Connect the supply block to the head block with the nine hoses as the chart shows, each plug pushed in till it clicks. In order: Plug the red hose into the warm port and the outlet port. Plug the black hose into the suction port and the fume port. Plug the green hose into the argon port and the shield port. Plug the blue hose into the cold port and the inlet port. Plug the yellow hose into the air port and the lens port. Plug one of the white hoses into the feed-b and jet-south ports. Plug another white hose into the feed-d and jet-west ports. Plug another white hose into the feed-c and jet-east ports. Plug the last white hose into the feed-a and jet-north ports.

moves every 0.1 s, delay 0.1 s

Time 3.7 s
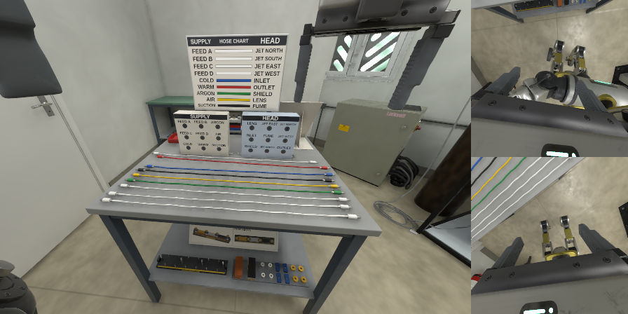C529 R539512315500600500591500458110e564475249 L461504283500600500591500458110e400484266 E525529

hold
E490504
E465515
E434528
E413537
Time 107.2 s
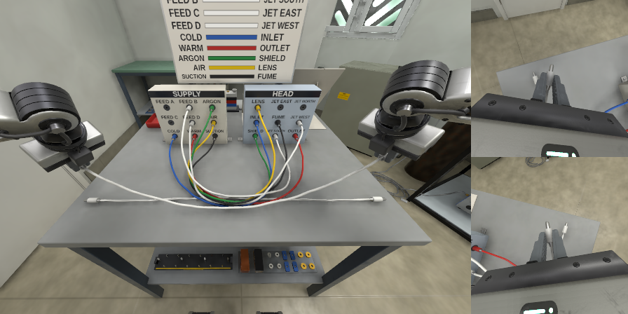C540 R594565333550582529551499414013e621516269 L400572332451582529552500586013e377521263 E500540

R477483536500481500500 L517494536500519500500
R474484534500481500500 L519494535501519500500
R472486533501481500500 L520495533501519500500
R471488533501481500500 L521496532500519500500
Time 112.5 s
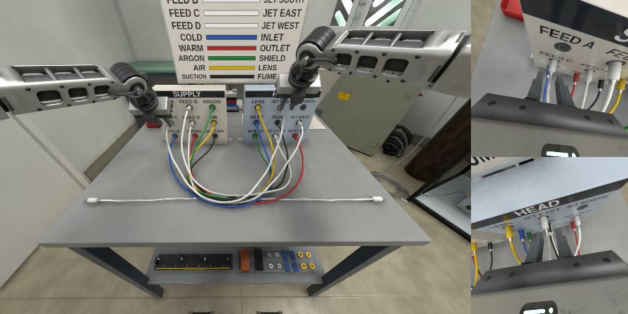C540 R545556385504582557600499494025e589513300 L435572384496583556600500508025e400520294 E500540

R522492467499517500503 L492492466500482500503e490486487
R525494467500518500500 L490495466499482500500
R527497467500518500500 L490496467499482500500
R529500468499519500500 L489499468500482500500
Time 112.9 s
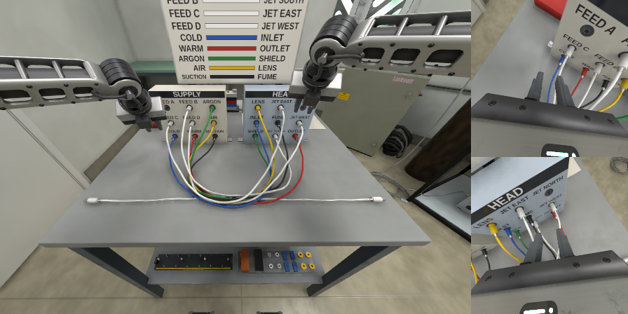C540 R554553371518582555595500470028e597508293 L432569370481583553594500533025e395514288 E500540

R530501469499519500500 L488501469500482500500
R530504469500518500500 L487502469500482500500
R530507469500518500500 L486503469499482500500
R530509470499519499500 L485505470499483500500
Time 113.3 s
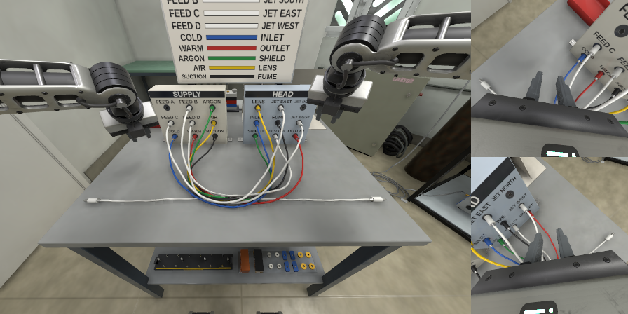C540 R567554357531582548584500445028e605507286 L427569356468582547582500557028e392513284 E500540

R529511472499519499500 L483506471500483500500
R529514473500518500500 L482508473500482501500
R529517473500518500500 L481509473500482501500
R528521474500519500500 L480511474499482500500e492504491
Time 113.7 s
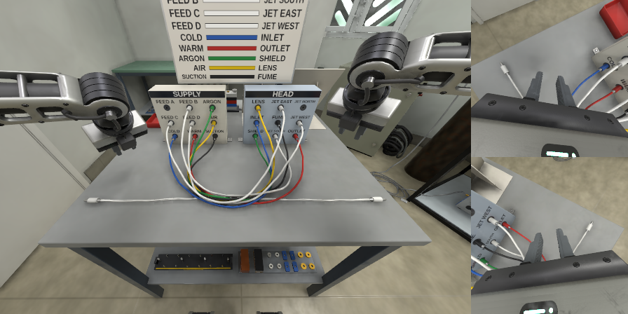C540 R580559345543582538566500425028e611510280 L420572344457582537565500576028e388515280 E500540

R526524476499519500500e510508490 L478512475499482500500e493503491
R525526477499518500500 L478513477500482500500
R524528479500518500500 L478515479500482500500
R523530480500518499500 L477517480500482500500
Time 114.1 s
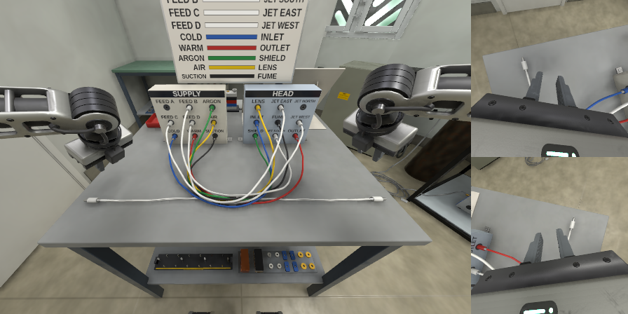C540 R591569335552582524543500410028e616514275 L410577334449582524542500591028e385516276 E500540

R523531481500518499500 L477518481500482500500
R522532482500518500500 L479520482500482500500
R520533484500518500500 L480522484499483501500
R516531489500516500500 L484523488500485501500
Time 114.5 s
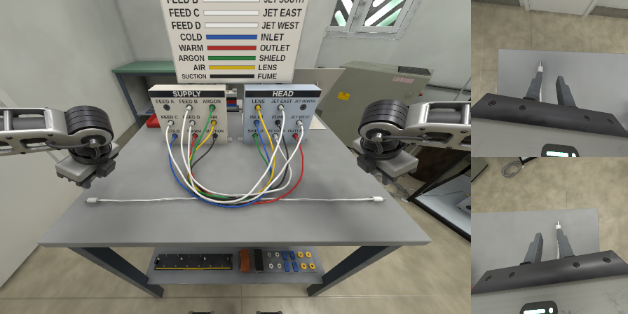C540 R601583327557582510517500401028e619520273 L401585326444582510517500599028e381521273 E500540

R512527492500513500500 L488522492500487500500
R508521495500508500500 L492518496500491500500
R505515498500504500500 L495513498500496500500
R502508500 L498507499500499500500
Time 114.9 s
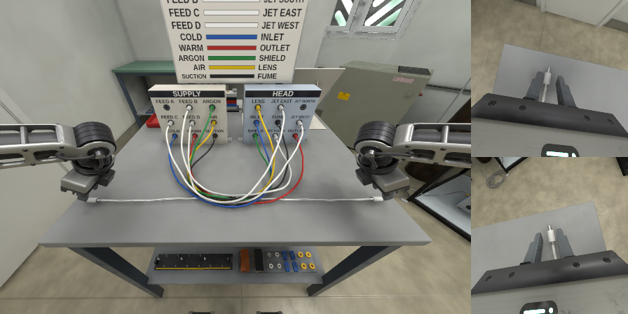C540 R605594324558582500501500400028e620524274 L396594323443582500501500600028e381524273 E500540

hold
hold
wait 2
R499507500 L500508500
R499514500500499500500 L499515500500499500500
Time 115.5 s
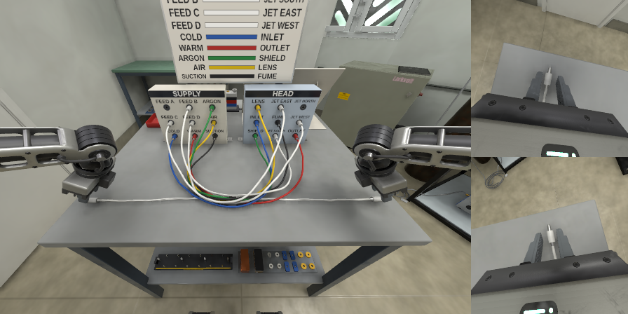C540 R606595324558582500500500400028e620525274 L396595323443582500500500600028e381525273 E500540

R500516501e498501504 L499516500
R500513500 L500513500
hold
L500503500
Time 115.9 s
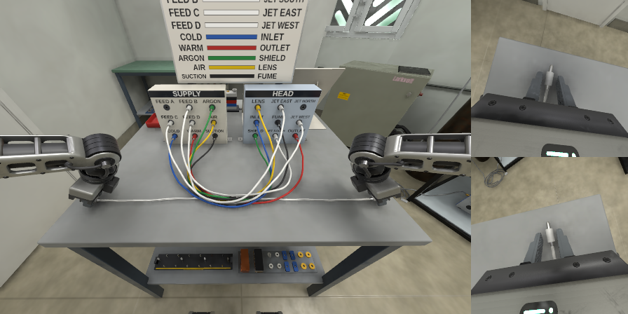C540 R606601324558582500501500400028e619526276 L396601323443582500499500600028e382527275 E500540

R500500500
R500500500500500500472 L500500500500500500472
hold
hold
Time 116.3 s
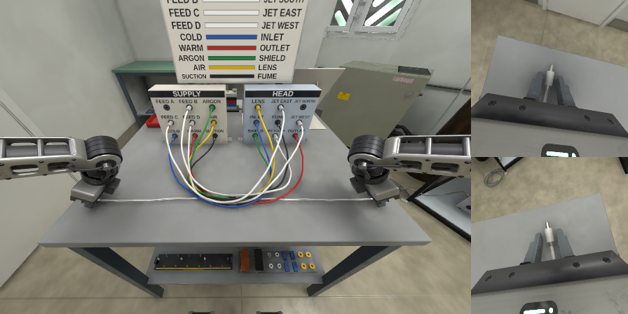C540 R605601324558582500501500400026e619526276 L396602323443582500499500600014e382527275 E500540

hold
hold
hold
R500489499 L500489499e499493497
R499478496 L500477496
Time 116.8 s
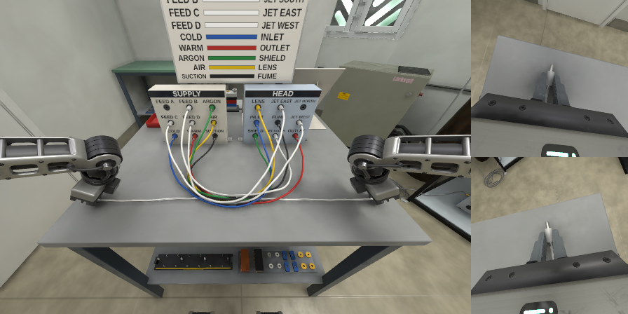C540 R605601324558582500501500400013e619526276 L396601323443582500499500600013e382527275 E500540

R499470484 L501469484
R500468471 L501468471
R500470461 L500470461
R500474461500500500500 L500474461499501500500
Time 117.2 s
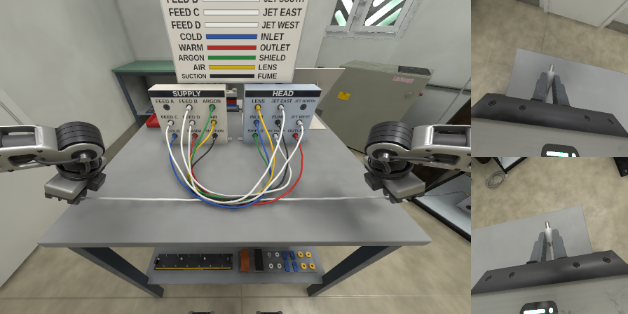C540 R605588316557582501501500400013e623524268 L396588314443582500500499600013e378524268 E500540

R499473482499494499500 L502474482499506501500
R497471508499488499500 L504471508500512501500
R495474526499484500500 L505473526500516500500
R495478531500482500500e496487506 L504477532499518500500
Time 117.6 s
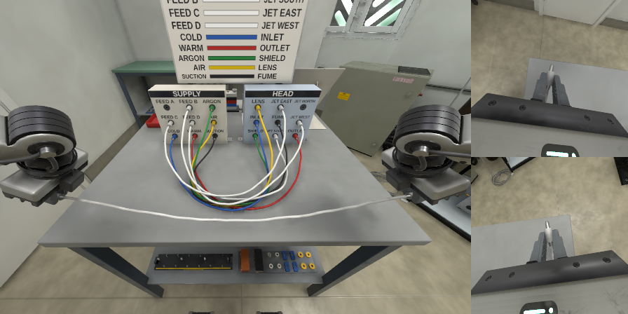C540 R604577312557582507513500401013e626524259 L397577310443582507512500599013e375524259 E500540

R495480533500481500500 L505480534500519500500
R494481535500481500500 L506481535501519500500e505487507
R492482535501481500500 L508482534501519500500
R490483534501481500500 L509483534500519500500
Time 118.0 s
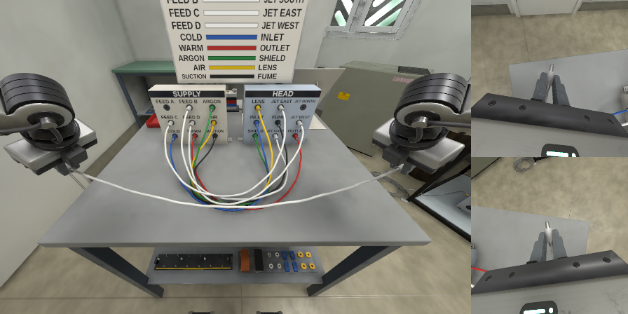C540 R601568326553582522540499408013e624519263 L400568325447582522538500592013e377520262 E500540

R488483533500481500500 L511484534500519500500
R487484533500481500500 L513484534500519500500
R485484533501481500500 L515484533500519500500
R483485532501482500500 L517484532501518500500
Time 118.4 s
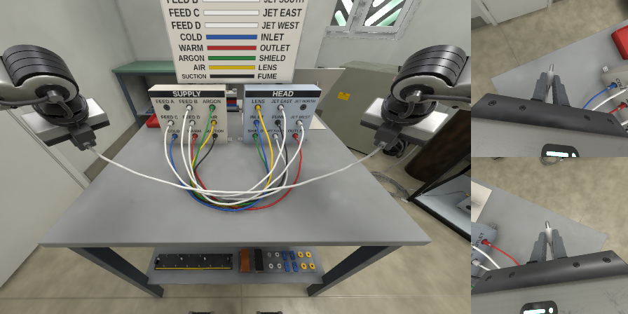C540 R596561340544582536564500423013e621516267 L405561339455582535563500578013e380516267 E500540

R481486532500482500500 L518486532501518500500
R480488532500481500500e490491512 L519488532500519500500
R479490532500481501500e490492512 L521491531500519500500
R478492531501481500500e489494514 L523492531501519500500
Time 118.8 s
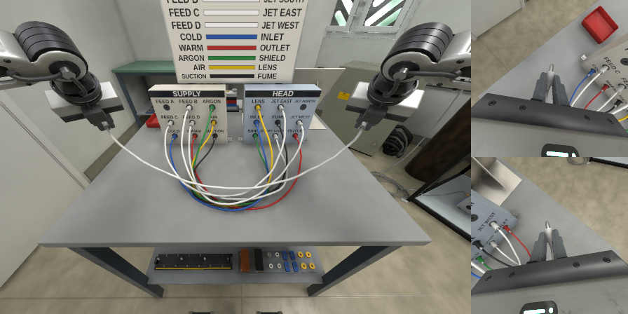C540 R588555354533582547582499443013e617512273 L413555353467582546581500558013e384513272 E500540

R476495530501481500500 L524495531501519500500
R475498530500481500500 L524498530500519500500
R474501530500481501500 L525501530500519500500
R474503529500482500500 L526504529500518499500
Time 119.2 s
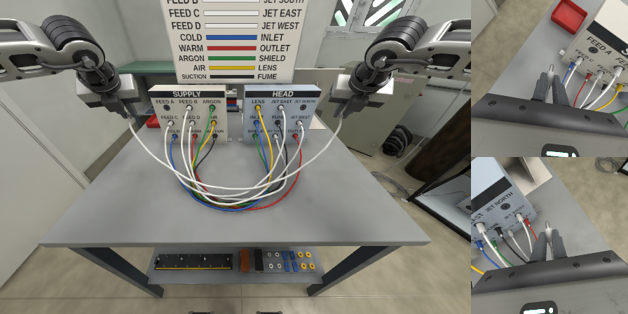C540 R577554367519582554595500468013e612511279 L423554366481582554594500533013e389511279 E500540

R475506529500482500500 L525506530501518500500e515501517
R476508529501482500500 L523508530501518500500
R482511528501485500500 L519510528500515500500
R487512525500490500500 L514511525500510500500
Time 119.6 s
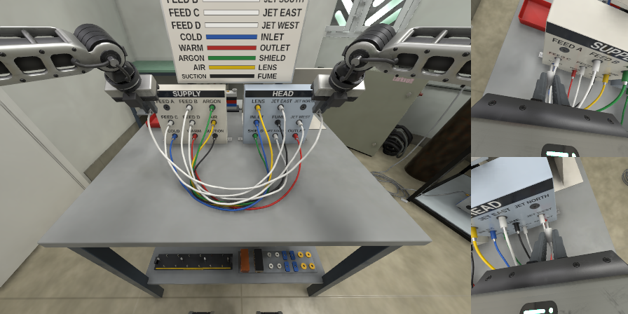C540 R567557380504582557600500494013e606512287 L433557379496582557600500507013e395512287 E500540

R492511520500495501500 L508512520500505500500
R496509514 L503510514
R498505507 L501505507
hold
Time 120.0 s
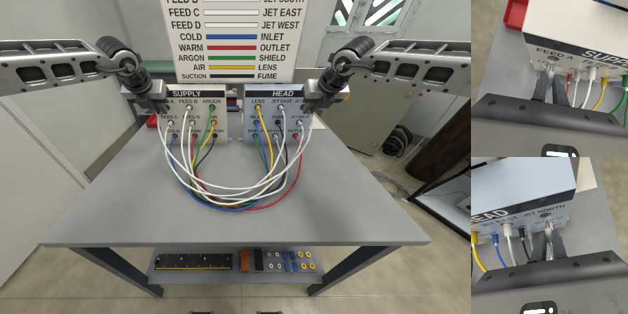C540 R564561387499582557600500501013e601516293 L436561387499582557600500501013e401515293 E500540

hold
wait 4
R500500502 L500500502
R500499505500501500500 L500500505
R500500507 L500500508
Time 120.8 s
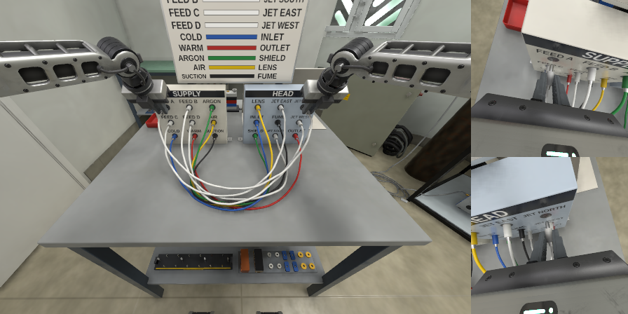C540 R564561388500582557600500500013e600516294 L436561387499582557600500501013e401515293 E500540

R500500509 L500500509
R500500511 L500500511
R500500513 L500500513501501500500
R500500515501500499500 L500500515
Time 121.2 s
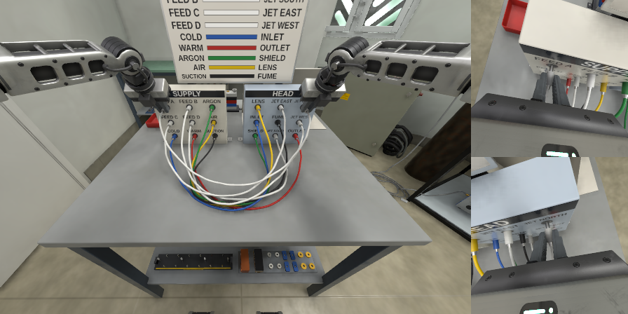C540 R564561391500582557600500499013e597516296 L436561391499582557600500501013e404516296 E500540

R500500517502500499500 L500500516502500500500
R500500514503500500500 L500500515
hold
hold
